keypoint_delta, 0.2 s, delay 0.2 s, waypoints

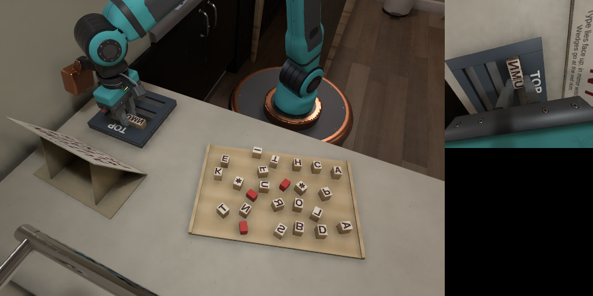R -241 547 526, 0 100 0, -41 0 -91, 23. Camera 1363, 1 79 61, 100 -2 0

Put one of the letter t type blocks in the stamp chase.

R499500500505500506500500492
